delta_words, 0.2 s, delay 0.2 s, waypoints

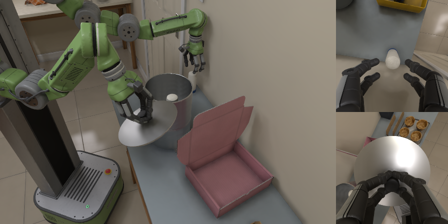R -75 516 532, 41 91 -11, -64 20 -74, 0, tips 20 -5 144, 18 6 145, -18 5 145, -18 -6 145. L 126 724 1112, 0 100 0, -48 0 88, 56, tips 18 36 147, 18 -36 147, -18 -36 147, -18 36 147. Base. Camera 881, -1 68 73, 100 1 0

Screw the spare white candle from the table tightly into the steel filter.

R right 0 ccw 1 tipleft 1t499521488i500468478m500467478r500535476 L left 1 down 22 away 1 tipaway 0 close 25t500490500i500508500m500508500r500492500 B500500500
